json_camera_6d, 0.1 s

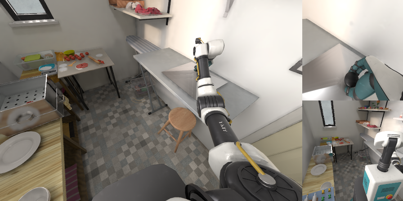R 337 -238 733, -25 48 84, 71 -50 50, 26, tips 15 20 124, 24 66 126, 6 57 125, -9 40 63, -21 40 57. Base. Head -22 42. Camera 1357, 4 -67 -74
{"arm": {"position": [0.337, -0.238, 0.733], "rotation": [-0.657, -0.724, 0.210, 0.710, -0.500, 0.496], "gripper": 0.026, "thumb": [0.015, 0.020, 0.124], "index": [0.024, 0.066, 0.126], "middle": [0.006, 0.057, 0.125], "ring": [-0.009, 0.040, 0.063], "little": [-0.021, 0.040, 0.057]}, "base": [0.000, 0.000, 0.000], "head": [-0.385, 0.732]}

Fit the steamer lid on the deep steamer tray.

{"arm": {"position": [0.339, -0.247, 0.723], "rotation": [-0.657, -0.725, 0.208, 0.710, -0.502, 0.494], "gripper": 0.012, "thumb": [0.016, 0.032, 0.122], "index": [0.023, 0.058, 0.124], "middle": [0.006, 0.051, 0.123], "ring": [-0.010, 0.041, 0.061], "little": [-0.020, 0.040, 0.056]}, "base": [0.000, 0.000, -0.001], "head": [-0.384, 0.732]}
